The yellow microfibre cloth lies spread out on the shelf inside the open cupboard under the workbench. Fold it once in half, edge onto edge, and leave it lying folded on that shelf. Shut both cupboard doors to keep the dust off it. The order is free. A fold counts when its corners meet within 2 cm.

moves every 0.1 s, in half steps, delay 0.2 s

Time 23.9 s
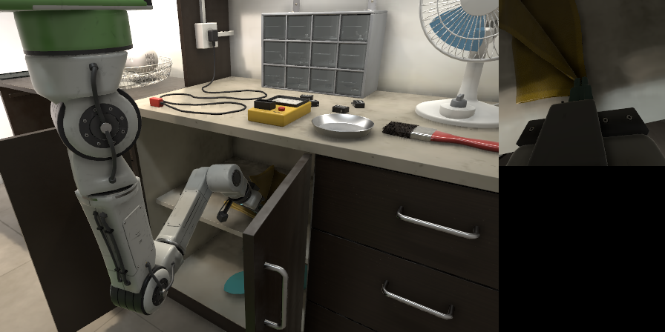C525 R505645479541576550577500437002e440628382

R500498500500500500510
R500498500500500500506
R500498500500500500518
R500496500
R498492500500500500527
R496488497
R495480495500500500512
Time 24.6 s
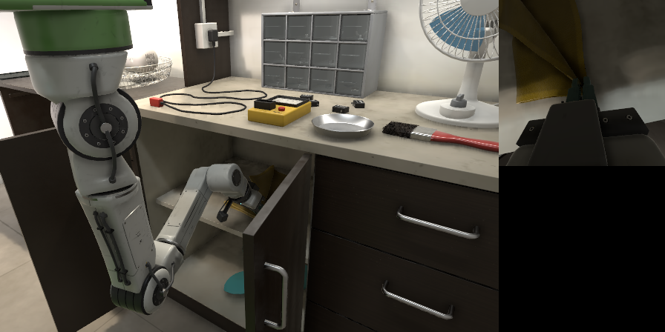C525 R505644479541576550577500437018e441628382

R491466492
R489460506
R490464531502498498500
R491470561505498497500
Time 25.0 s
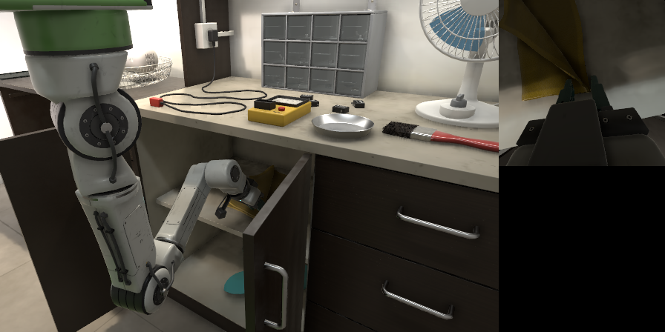C525 R503639478541576550577500437034e442628383

R490478586505496497500
R492484602505496497500e565482555
R493486606507496495500e567478557
R493488604507496495500
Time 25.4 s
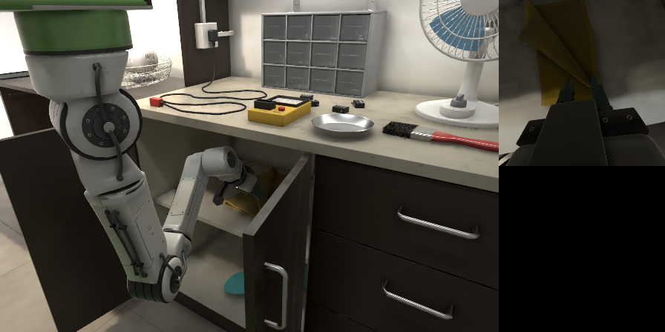C525 R502633492541574553579500438034e452626392

R491488604507494495500
R490490602505494497500
R488496597502494498500
R489504594
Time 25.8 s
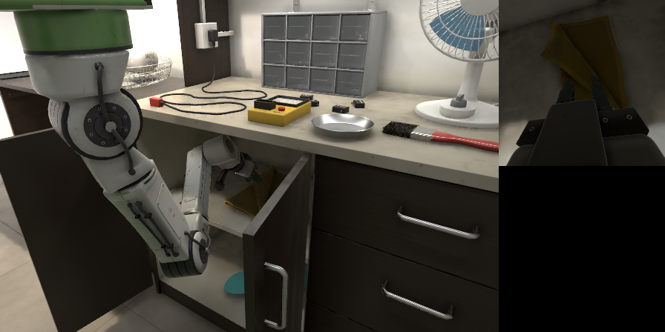C525 R500631514542571557580500441034e463620406

R487508591502496500500
R486510589502494500503
R486510587500494500500
R487512585500496502500
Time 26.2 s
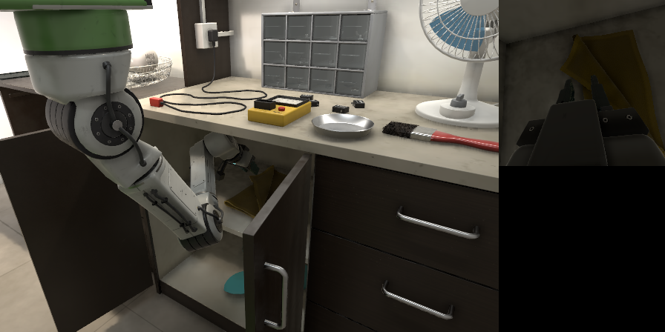C525 R497632536541570559582500443034e468611420

R487510583500496502500
R489510569500496502500
R493506548
R497504526500498500500
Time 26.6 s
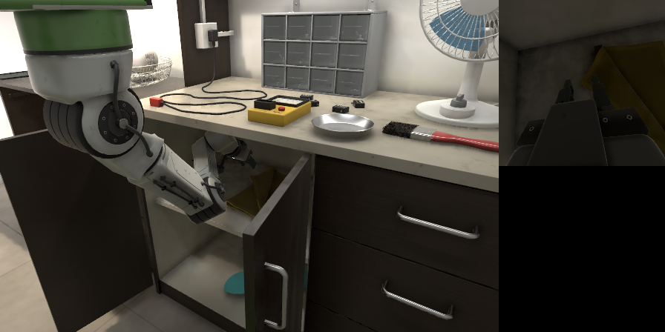C525 R495634551539571559584500445037e468601434

R498502510
hold
hold
hold
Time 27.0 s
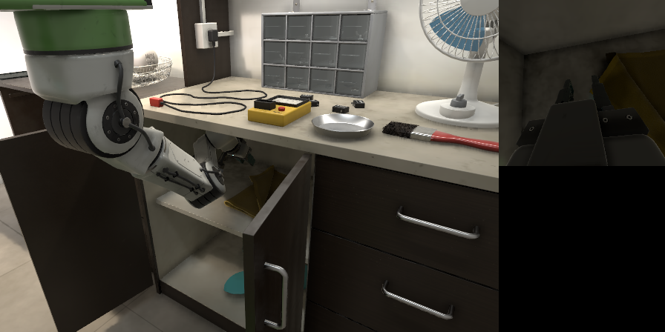C525 R494635556538571559584500446037e467598437

R501506496
R503514492
R504528487
R507536483
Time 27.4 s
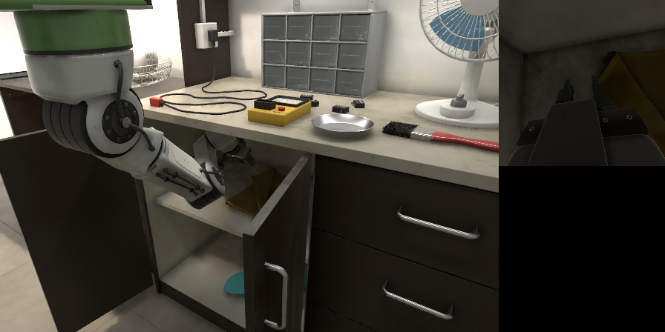C525 R494637555538571560584500446037e467599437

R505540483
R504536487
R501528494
R503520496500500500494
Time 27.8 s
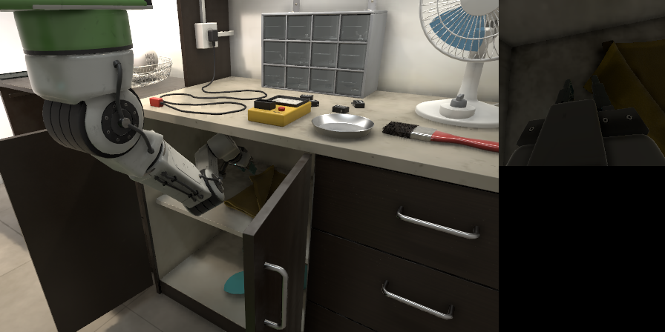C525 R496644552538571560584500446037e467602433

R502514498
R505506497500500500485
R507504495
R507504493500500502482e511502494
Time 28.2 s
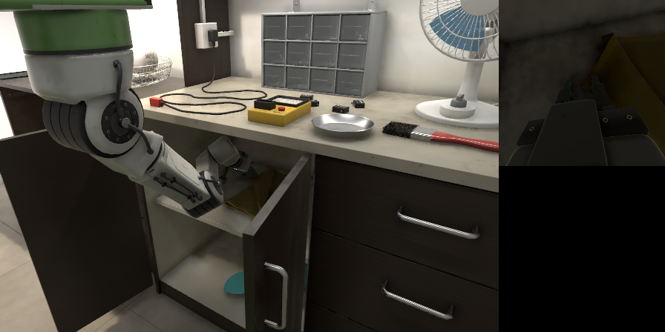C525 R496647552538570560584500446031e466602433

R507504493
R509504494500500500493
R509504494
R507504493500500502495
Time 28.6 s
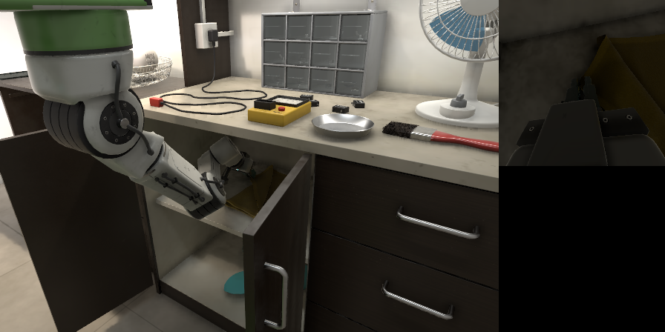C525 R498647551538570560584500446004e468603432

R507504493
R507506495
R505506497498500500500
hold
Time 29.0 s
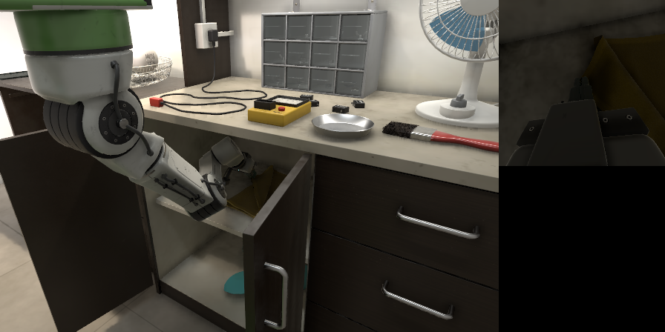C525 R499647550538570560584500446002e469603431

hold
R507498495
R515490495
R526474492500500500500
R534456492
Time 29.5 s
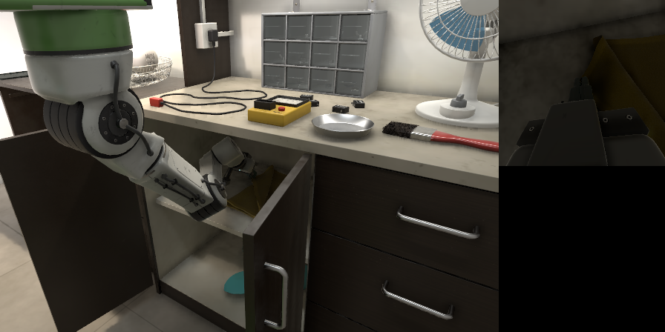C525 R500647549538571560584500446002e469604430

R539444489502500498500
R539438489505500497500
R541430487507500497500
R543426487507498495500
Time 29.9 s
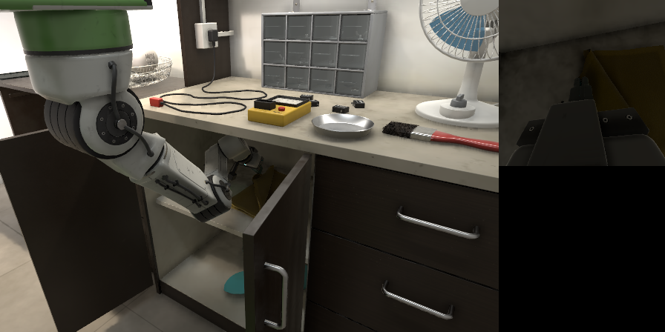C525 R507638547538570561585500447002e473603428

R552432485509498494500
R562448483512500492500
R569472480507500495500e530496479
R571494480
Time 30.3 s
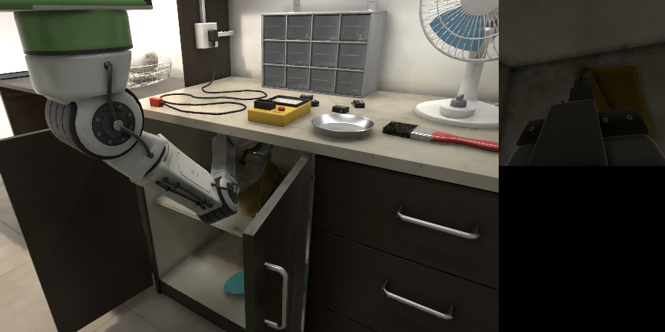C525 R517623544540564565585500447002e478603425

R568510482495498503500
R558522484491498506500
R545520486491500506500
R528514491493500505500
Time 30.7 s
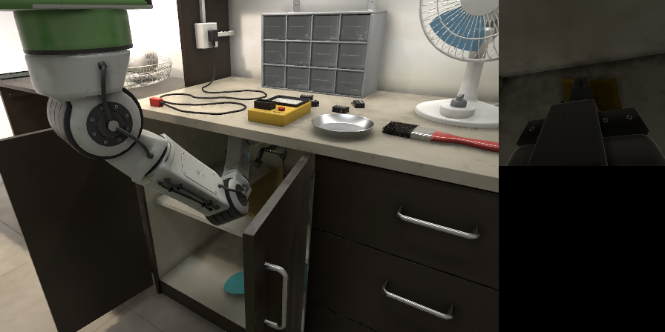C525 R531623541540565565585500448002e484601423

R513506496
R504500499
hold
hold
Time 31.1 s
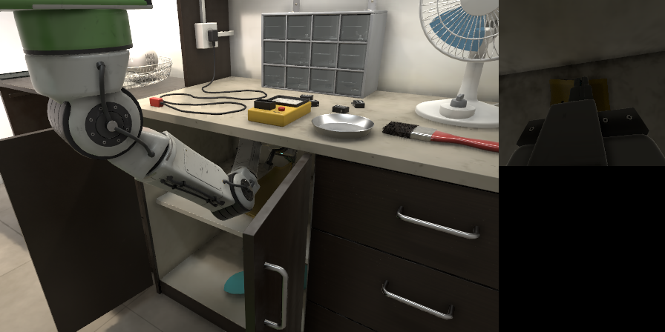C525 R537626539538568563585500448002e486599424

R507500497
R516500493
R529502487
R535506484
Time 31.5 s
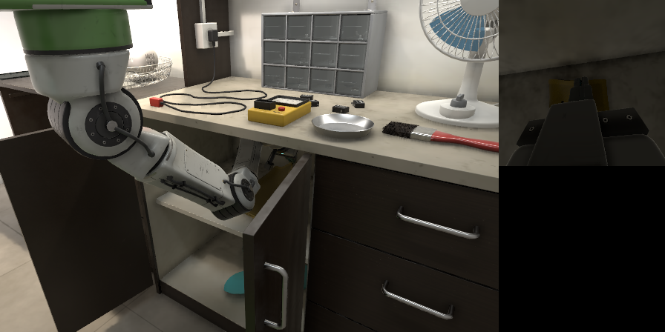C525 R538626538538568562585500448002e486599424

R537518488
R533532496
R528544501498500500500
R522550504
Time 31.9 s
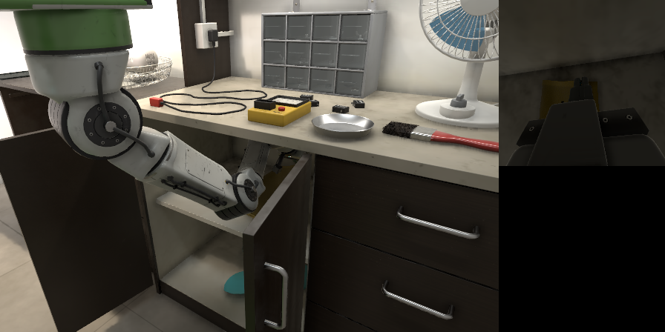C525 R546630536538568563585500448002e488598423

R517548505
R516542503
R514534503500500502500
R510530502498500502510
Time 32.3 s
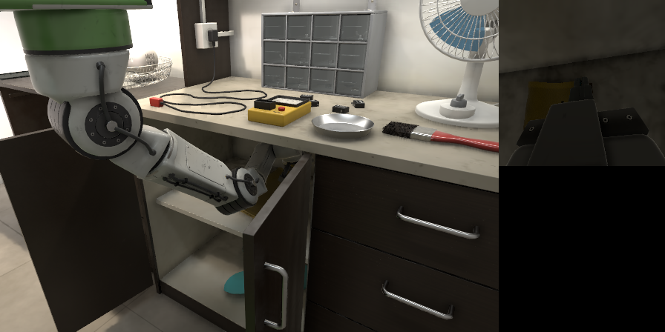C525 R550640537538569562585500448002e488596426

R506518501498500500506
R504508501500500500520
hold
R500496498500500500530
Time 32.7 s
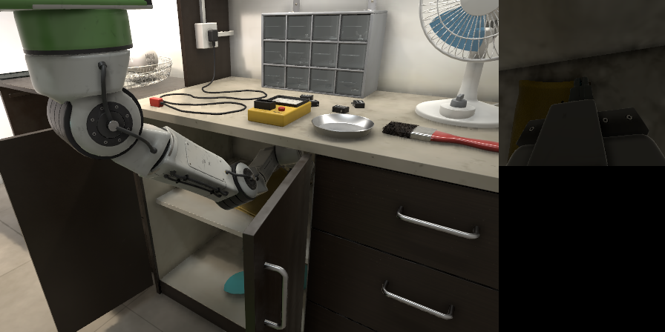C525 R552644538537569561585500448004e488594428

R499490496
R497482493500500500525
R494468491
R492460486
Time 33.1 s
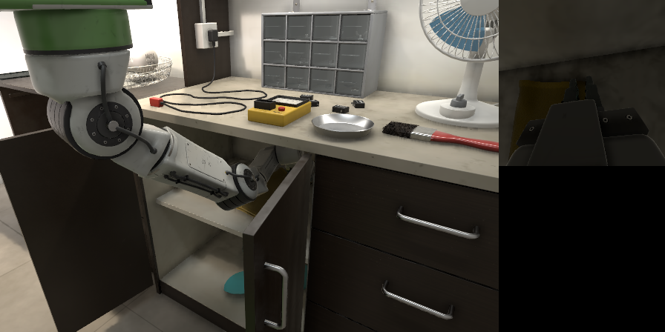C525 R551642537537569561585500448027e488595427

R492466488e510510479
R496478491
hold
R500496500
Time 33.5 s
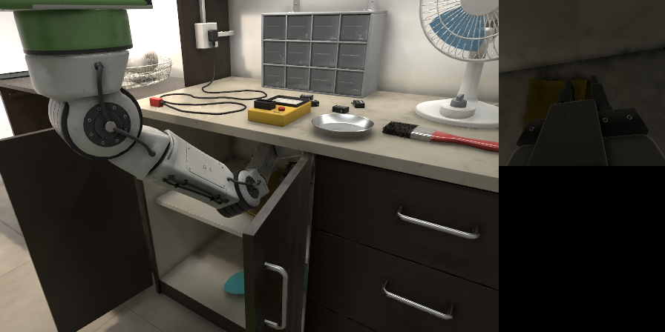C525 R550636534537569561585500448034e490597423

R500498500
hold
hold
hold
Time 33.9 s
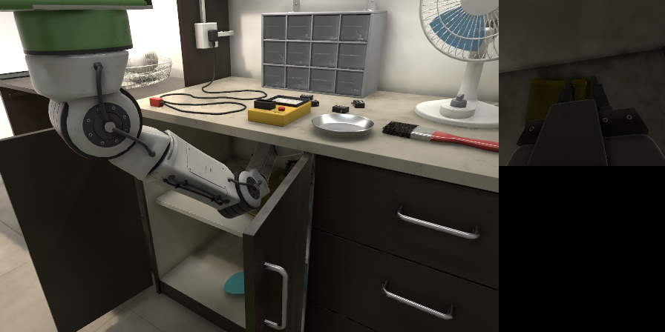C525 R550635534537569561585500448034e490597423

R487498496
R470494488
R445490478
R424488470500500500497
R411488462
